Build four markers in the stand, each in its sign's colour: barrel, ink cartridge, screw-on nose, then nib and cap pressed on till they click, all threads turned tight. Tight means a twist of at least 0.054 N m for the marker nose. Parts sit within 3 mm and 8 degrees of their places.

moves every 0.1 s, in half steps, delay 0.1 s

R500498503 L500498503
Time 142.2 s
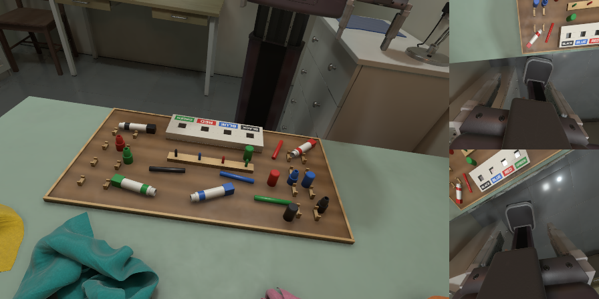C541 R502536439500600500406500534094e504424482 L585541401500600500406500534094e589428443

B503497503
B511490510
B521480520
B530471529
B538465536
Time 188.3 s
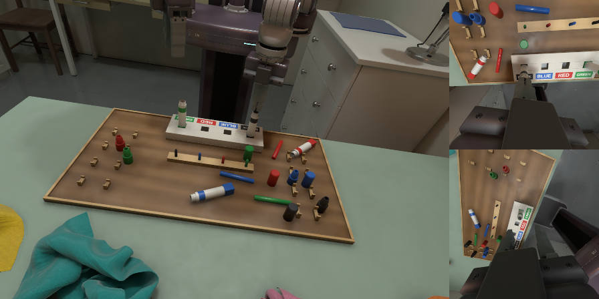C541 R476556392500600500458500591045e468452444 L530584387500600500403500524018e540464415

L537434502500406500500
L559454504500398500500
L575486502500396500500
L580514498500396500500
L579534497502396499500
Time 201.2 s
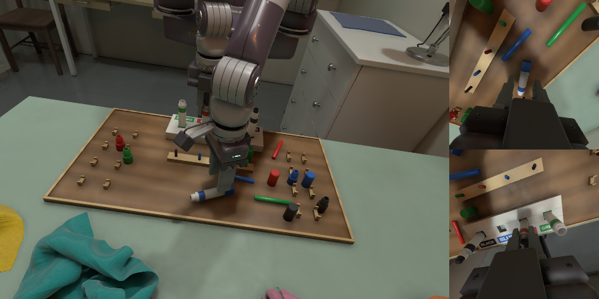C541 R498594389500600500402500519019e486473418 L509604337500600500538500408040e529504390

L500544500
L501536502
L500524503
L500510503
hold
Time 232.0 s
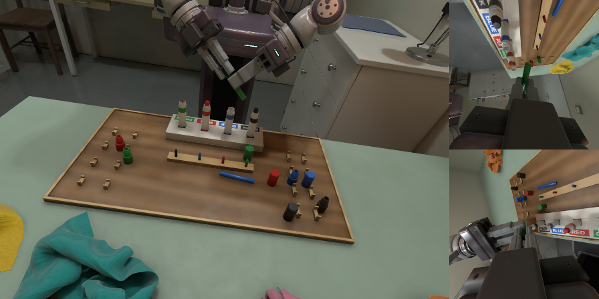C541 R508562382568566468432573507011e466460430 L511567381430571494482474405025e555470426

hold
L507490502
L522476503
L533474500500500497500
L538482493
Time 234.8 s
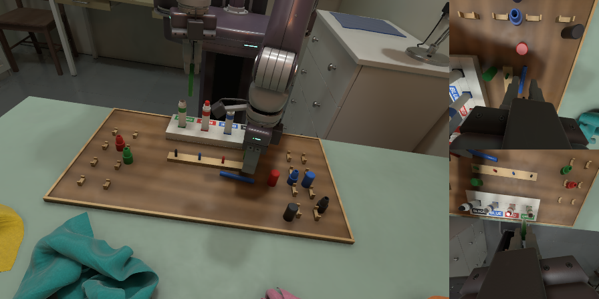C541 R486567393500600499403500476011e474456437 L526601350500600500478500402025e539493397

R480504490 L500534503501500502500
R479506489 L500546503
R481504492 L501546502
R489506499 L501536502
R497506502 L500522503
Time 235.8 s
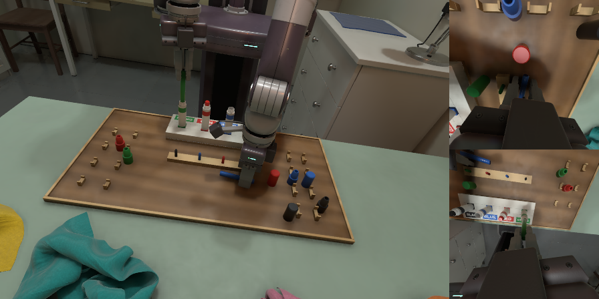C541 R481571390500600499403500476011e472458433 L526614350499600500478500402025e538503393

L500498503500500500475
hold
hold
hold
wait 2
R500520503
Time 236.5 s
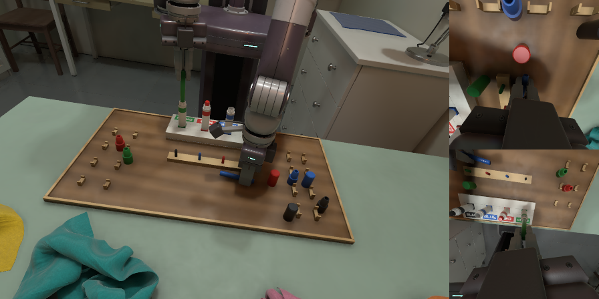C541 R481571390500600499403500476011e472458433 L526614350499600500478500402011e538503393

R500542503
R500558503
R498566501
R498560501
R500546503 L500498500
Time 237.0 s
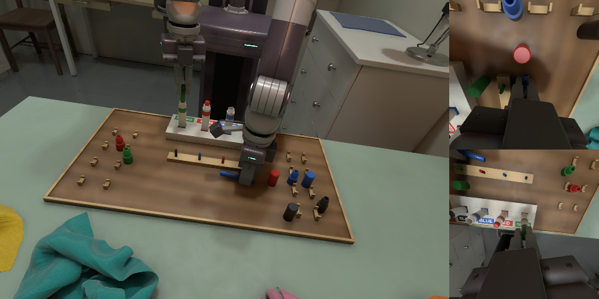C541 R481581390500600499403500476011e474463426 L526614350499600500478500402011e538503393

R500528503
hold
R500510503
hold
R500510503500500500510
hold
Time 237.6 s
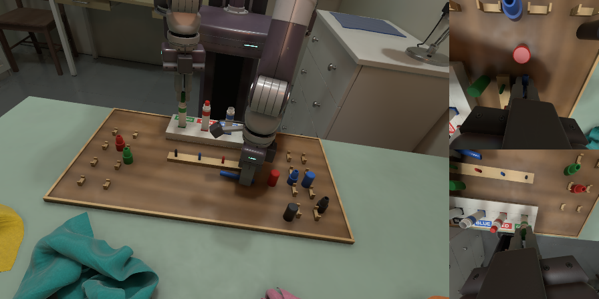C541 R481585390500600499403500476011e474466422 L526614350499600500478500402011e538503393

hold
hold
R501494504
R500478503
R500462503
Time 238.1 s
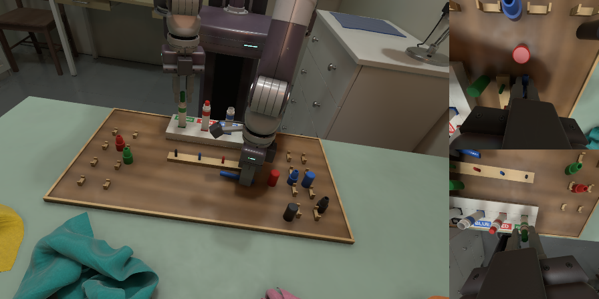C541 R481586390500600499403500476021e474466422 L526614350499600500478500402011e538503393

R500460503
R500470503
R500484500
R500494500
hold
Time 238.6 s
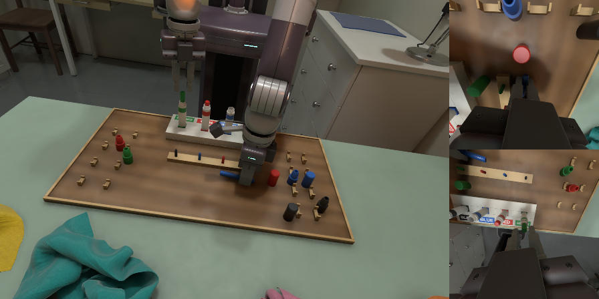C541 R481578390500600499403500476021e473462427 L526614350499600500478500402011e538503393

R500498503500500500479
hold
hold
hold
R501502502
R501512502
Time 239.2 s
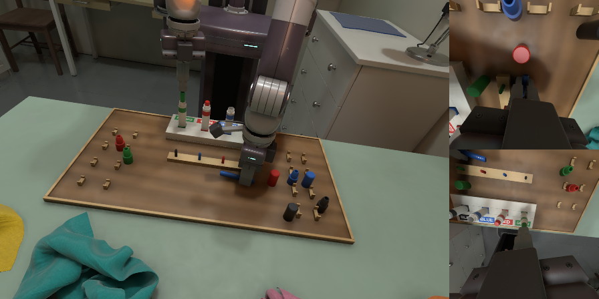C541 R481578390500600499403500476000e473461428 L526614350499600500478500402011e538503393

R500522500
R500528500
R500536503
R498538504
R498532504
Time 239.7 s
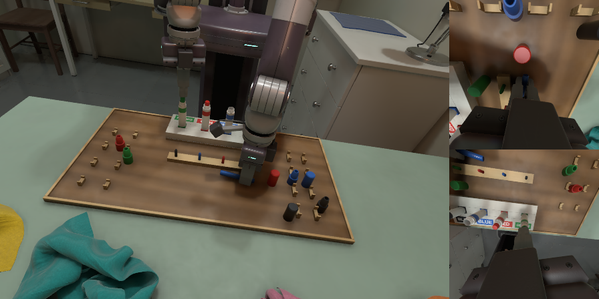C541 R482583390500600499403500476000e474464424 L526614350499600500478500402011e538503393

R498522504
hold
hold
R502498503501502494500 L498476501
R505474503497506487534 L496450508501500504500
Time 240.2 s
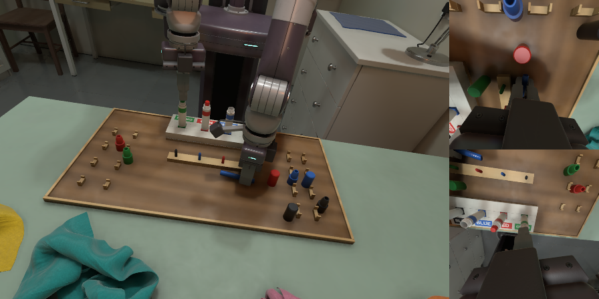C541 R482584390500600499403500476000e474465423 L526614350499600500478500402011e538503393

R512444503491516469500 L487424528498502520500
R522422506484526451500 L477408551497504535500
R527414505483530442500 L469400568499506547500
R530412499485532438500 L464404574498506552500
R532412495487530434500 L464406574495506555500
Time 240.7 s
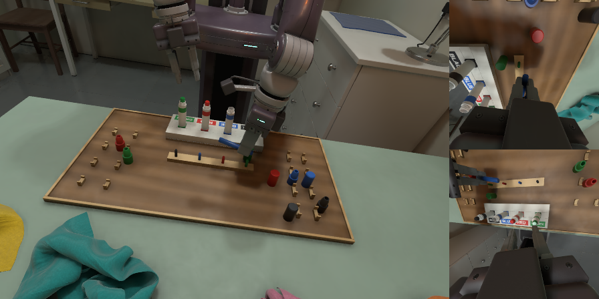C541 R486570391532594487405531492034e465456435 L522594359477597498477493403011e544484404

R532412492488528436500 L464406574495506555500
R534430491492520451500 L468414566496506549500
R537456492494512467500 L473428557495504542500
R531484491496506482500 L481448540496502531500
R522506493499502493500 L488468527498502520500
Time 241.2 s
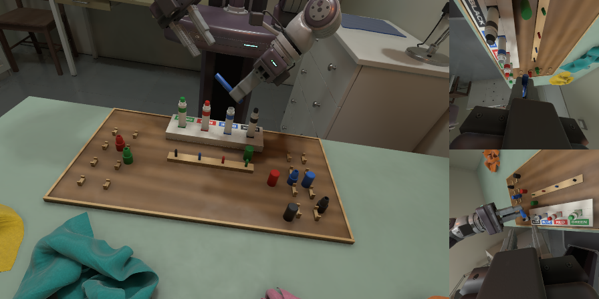C541 R495551389567568469430571506034e460453444 L513571378437577495480477405011e554470422

R513510497 L496486514500502510500
L498494504
hold
hold
hold
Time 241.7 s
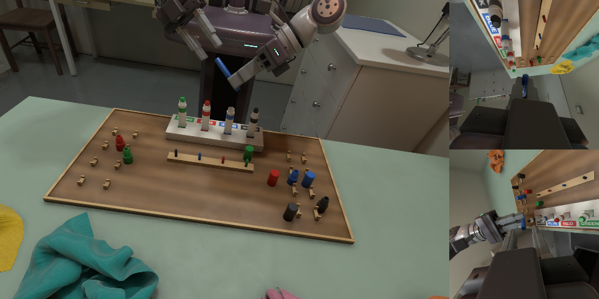C541 R498552387568566468433574507034e461454442 L511566381430571495481474405011e555469425

hold
R500498500
hold
hold
L501500504
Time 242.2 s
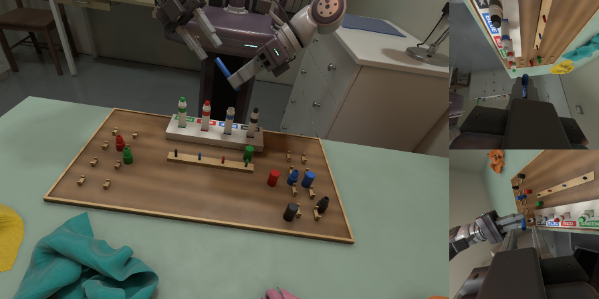C541 R498552387569566468433574507034e461454442 L511566381430571495481474405011e555469425

hold
hold
hold
R515512496
R527524489497502500500
R529524488
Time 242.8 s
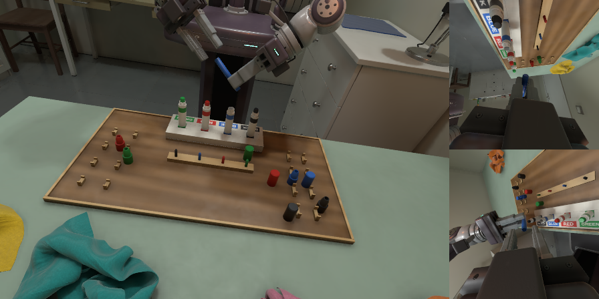C541 R499553387568566468433574507034e461455440 L511567381430571495481474405011e555469425

R524518491499500498500
R513510497
hold
hold
R498498501500500500466
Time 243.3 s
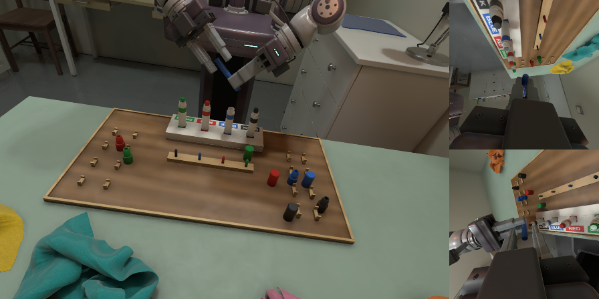C541 R504557384569565467433574506034e463458435 L511567381430571495481474405011e555469425

hold
hold
R500498503
hold
hold
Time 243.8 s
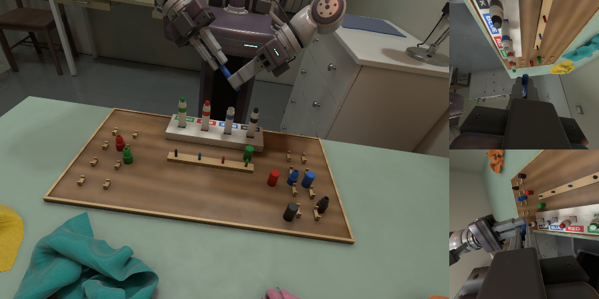C541 R504557384569565467433574506011e463458435 L511567381430571495481474405011e555469425

hold
L500498500500500500523
hold
hold
hold
L502496503
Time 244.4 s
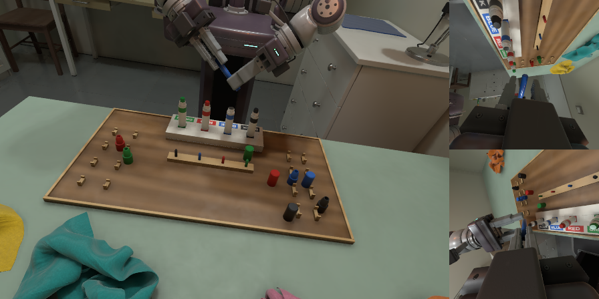C541 R504557384569565468433574506011e463458435 L511567381430571495481475405034e555469425

L518482504
L537468502
L554474488502496493500
R502500503501498504500 L566494471506492485497
R508510507506488523500 L578528447512482470500
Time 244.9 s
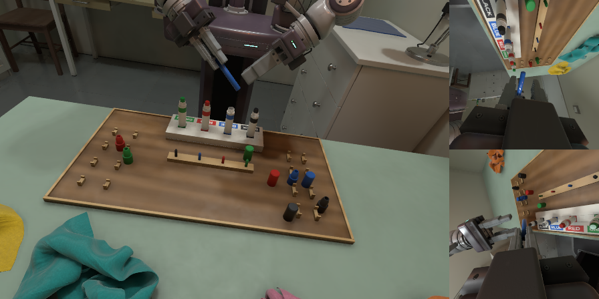C541 R504557385569565468433574506011e463458435 L520562379432573494482476405034e558466428

R514520512509478544500 L584556429518470455500
R516524513510474555500 L585564423518466448500
R514522512513472559500 L583564425516466446500
R513520510513472559500 L580562427515464448500
R510520510512472557500 L577562427513464449500
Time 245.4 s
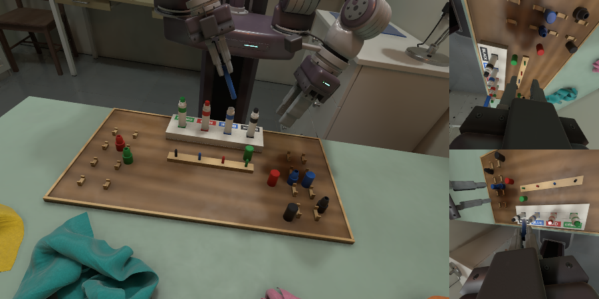C541 R508563387538592488408538494011e472456437 L543577360469595496503496400031e559471414

R507518509511474553500 L578562424511468456500
R503514508511478547500 L579562423507472464500
R499508506508486532500 L574560426503478478500
L562554433500486490500
L544540450496492495500
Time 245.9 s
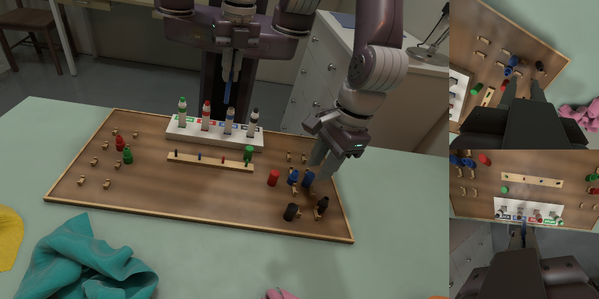C541 R510567388501600500403500477011e485461433 L563594340499600501527502404031e560490395

R497498502500500500500 L528524468498494497500
R497498502 L515512483
hold
L500500500497500500500
hold
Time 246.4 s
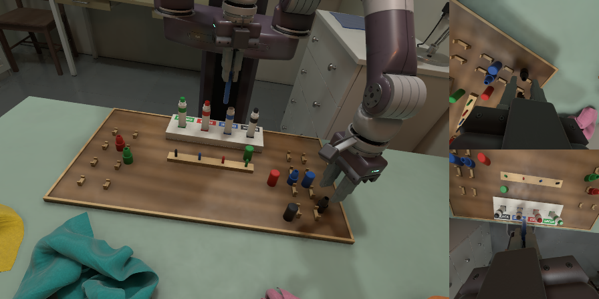C541 R510567388500600500403500477011e485461433 L569599333500600501531501405031e563501390

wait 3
L498496501
R497498502
L497496502
hold
hold
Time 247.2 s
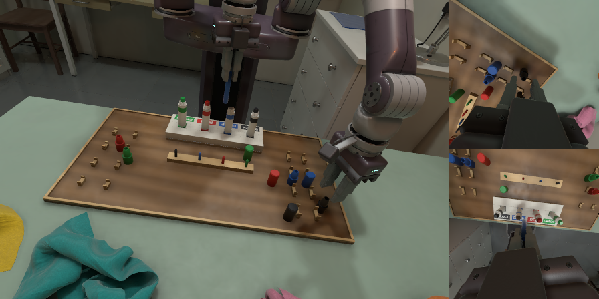C541 R509567388500600500403500477011e485461433 L569599333500600500531500405031e563500390

L498498501
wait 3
R508502501497500500500 L498516501
R518506501 L497536500
R520506500 L498546501
R516504498 L498544501
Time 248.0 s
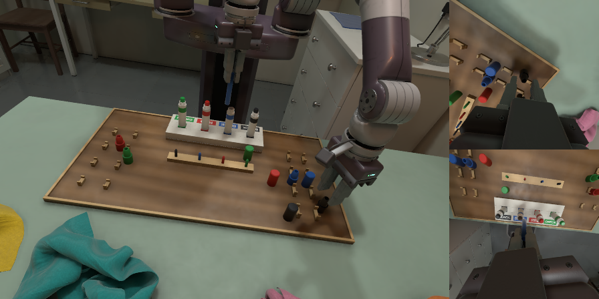C541 R512568388500600499403500477011e486461432 L569603333500600500531500405031e563503389

R507504499 L498536501
R500506503 L500526503
R498510504 L500512503
R497510502
R498504501
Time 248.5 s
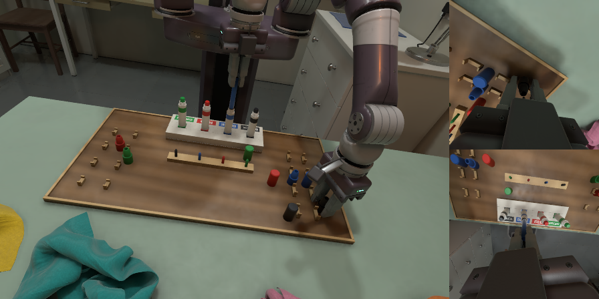C541 R514570388500600499403500477011e488463431 L569612333500600500531500405031e564510387

L497498502
hold
hold
L498496501500498500469
hold
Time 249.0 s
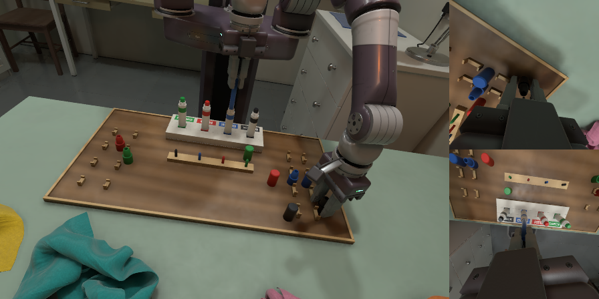C541 R514571388500600499403500477011e488463431 L569613333500600500531500405031e563510387

L500498503
hold
R500502503
R500520503
R497542502 L498498501
R497560502
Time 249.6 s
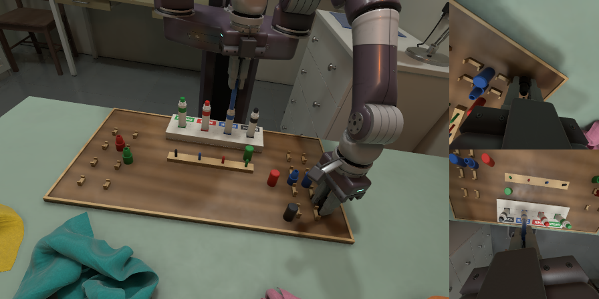C541 R514572388500600499403500477011e489464430 L569612333500600500531500405022e563510387

R497566502
R497558502
R497544505
R497528505
hold
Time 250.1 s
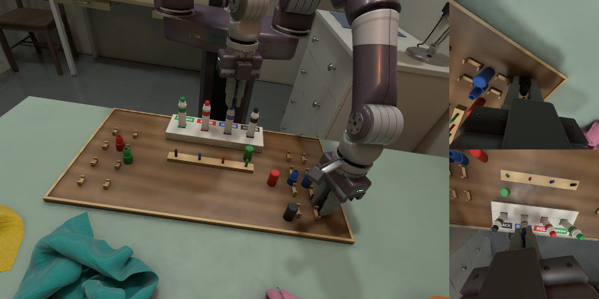C541 R514584388501600498403500477011e492470424 L569612333500600500531500405022e563510387

hold
hold
R497508502500500500510
hold
hold
hold
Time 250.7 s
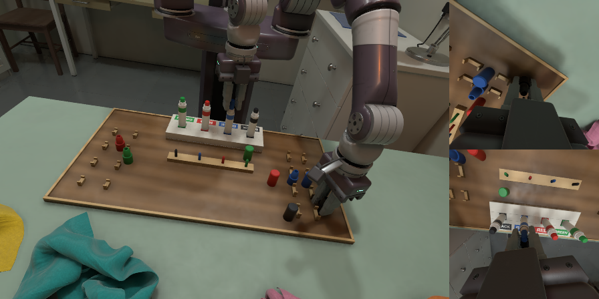C541 R514586388501600499403500477021e493471423 L569612333500600500531500405022e563510387

R498488504
R498470504
R500462503
R498466501
R498476501
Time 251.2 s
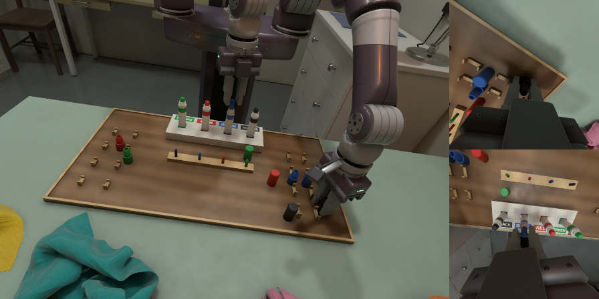C541 R514581388501600498403500477021e491468426 L569612333500600500531500405022e563510387

hold
hold
hold
R497500502500500500479
hold
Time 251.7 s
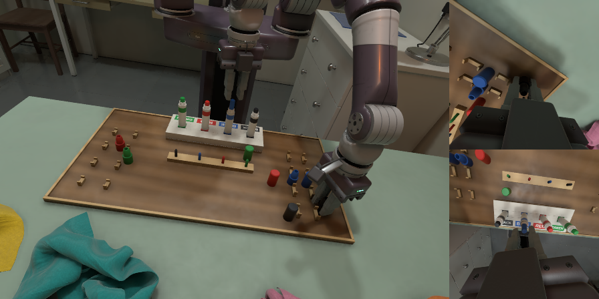C541 R514579388501600498403500477021e491467427 L569612333500600500531500405022e563510387

R500498503
R500498503
R498504501
R498516501
R498524501
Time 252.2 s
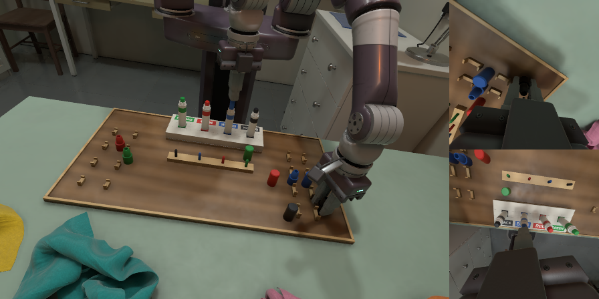C541 R514580388500600499403500477000e491467427 L569612333500600500531500405022e563510387

R497528502
R497534505
R497530502
R497522502
R498520504
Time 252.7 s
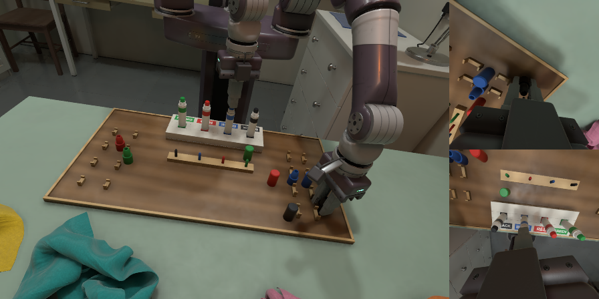C541 R514584388501600498403500476000e492470424 L569612333500600500531500405022e563510387

hold
hold
R491496502500492500540 L500476500
R483470501500482500540 L498454501
R460444491500472500534 L490438513500496500500
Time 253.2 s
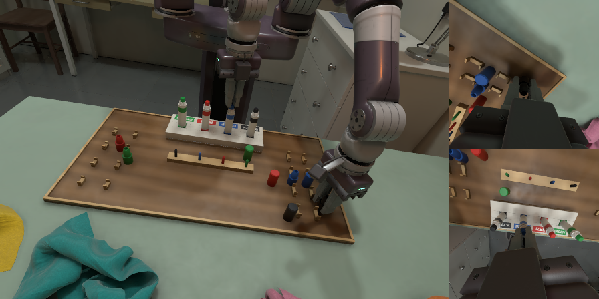C541 R513583387501600498404500472024e492470424 L569609333500600500531500405022e563509387

R430434486500466500500 L479432529500490500500
R403454477500462500500 L461436554500474500500
R385484471501460502500 L445448576502456499500
R380510467500460503500 L436458586502446499500
R383526467500460503500 L434464590503446500500
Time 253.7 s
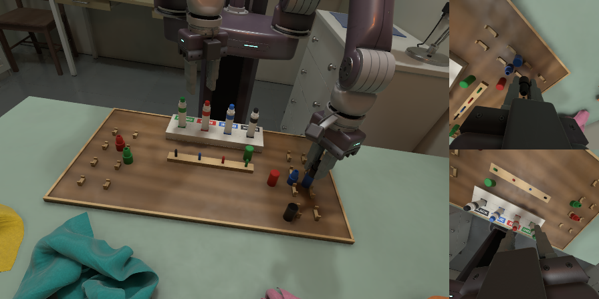C541 R490573381501600499419501442043e478463427 L559594346501600499554499416022e559490396

R387540469500460503500 L435466595506452501500
R390552470500458503500 L436466596512460499500
R394560472498458501500 L436466596519472495500
R399566472498460501500 L437468595525484493500
R410562476498464501500 L446472586524492491500
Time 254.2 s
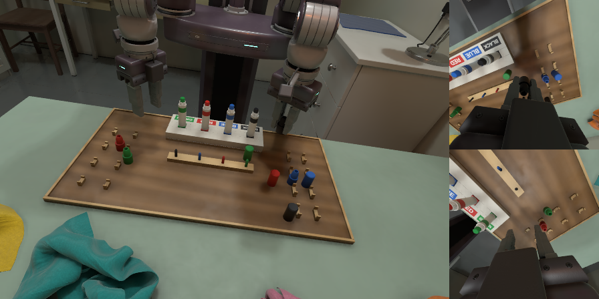C541 R460587372502600500447501415043e462471415 L542584371503600508580503441022e549474410

R426554480497470502500 L456476570519494492500
R449538487498478504500 L468482550513496494500
R468522492500486503500 L482488532509498495500
R485508497 L494494515
hold
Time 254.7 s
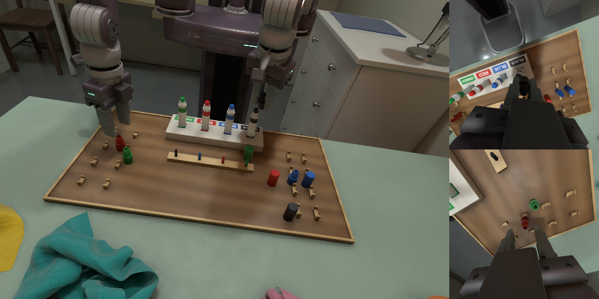C541 R445598368501600501467501406043e452483407 L532579385509597521583505444022e542470416

L501500502
hold
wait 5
R503498500 L501500502
hold
hold
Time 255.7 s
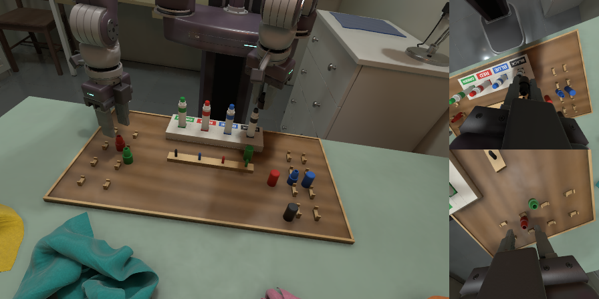C541 R445598368500600500467500406043e452483407 L532580385509597522583505444022e542470416

hold
R503514500 L493502508501500502500
R503532500 L486508514
R503540500 L487516510
R501540502 L495520504
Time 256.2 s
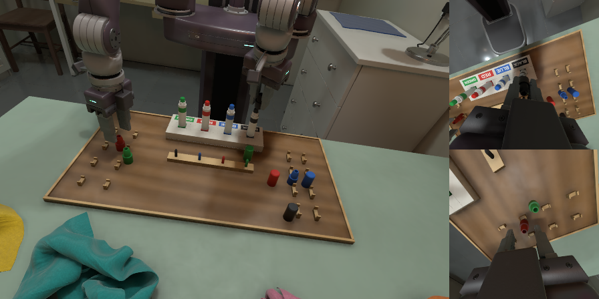C541 R445603368500600500467500406043e451486405 L531581386508597522583506444022e541471416

R501532502497500500500 L500516500
R501520502 L500512500
R501508502 L500508500
R500502503500500500460 L500504503
R500498503500500500460 L502502506
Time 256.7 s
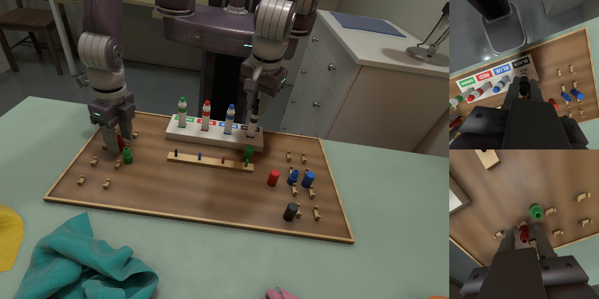C541 R445610368501600500467500406043e451491403 L530585386508597522583506444022e539474413

R501498502500500500460 L503500508498500501500
R501498502500500500478 L503500508494500502500
L502502506488500504500
L501502502475500510500
L501504502464500513500
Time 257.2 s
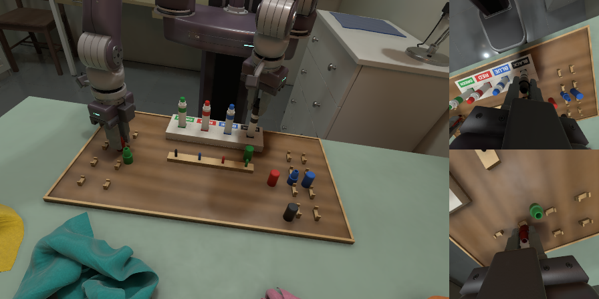C541 R445610368501600500467500406022e451491402 L530586387506599515583504444022e540472416

L501502502473500511500
hold
hold
hold
hold
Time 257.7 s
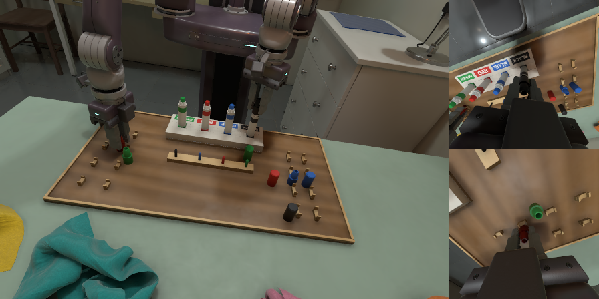C541 R445610368501600500467500406022e451491402 L530586387500600501583501444022e543469421

R501474502 L501504502497534500500
R505448503498494501500 L501504502498570501500
R522438508500464500500 L501504502500594500500
R538440513501430502500 L501504502500608500500
R552450518501406502500 L501504502500614500500
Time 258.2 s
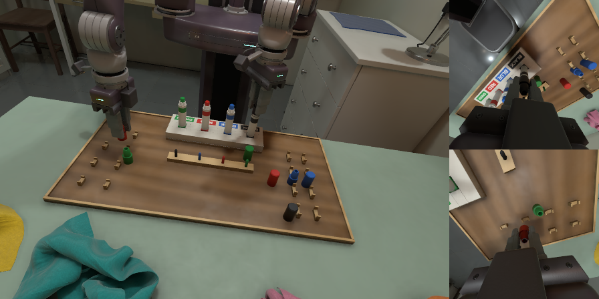C541 R448599369500600499485499401022e453484406 L530586387500600500541500409022e542469422

R564460521502392499500 L501504502500616500500
R569468522502388499500 L501504502500616500500
R570472524500388500500 L502504503500616500500
R567474524502390499500 L502504503502616499500
R563476522502398499500 L501504502502616499500
